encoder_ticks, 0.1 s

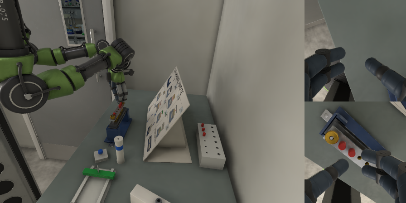R joints -13 -12 116 36 -95 107, 372 -97 162, 1 -5 -100, 3 -100 5, 16, tips 0 -17 145, 12 16 147, -12 16 146. L joints -13 -6 103 26 -71 118, 464 109 120, 11 13 -99, 37 -93 -8, 26, tips 0 22 145, 12 -21 147, -12 -21 147. Torso joints 826. Base. Camera 68 -754 533, 53 70 -47, 80 -60 2
1905,1909,3370,2460,972,3262,16,0,-17,145,12,16,147,-12,16,146,1905,1977,3224,2345,1235,3395,26,0,22,145,12,-21,147,-12,-21,147,826,0,0,2048

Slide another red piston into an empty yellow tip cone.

1974,1963,3402,2473,897,3270,17,0,-18,145,12,16,146,-12,17,147,1905,1978,3222,2345,1235,3395,26,0,22,145,12,-21,147,-12,-22,147,826,0,0,2048
